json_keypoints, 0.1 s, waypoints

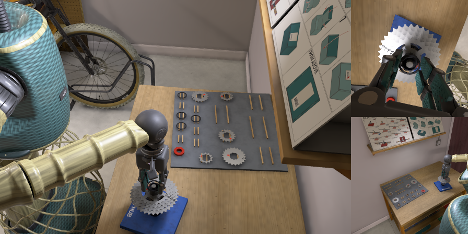R 611 -340 168, 0 0 -100, -100 9 0, 38. Camera 766 -997 1044, -10 73 -67, 99 15 1
{"arm": {"points": [610.4, -340.4, 288.0, 639.6, -342.7, 168.1, 581.8, -337.6, 168.0]}}

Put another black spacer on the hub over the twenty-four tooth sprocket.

{"arm": {"points": [611.2, -340.6, 285.2, 635.4, -342.0, 165.2, 587.1, -338.3, 165.3]}}
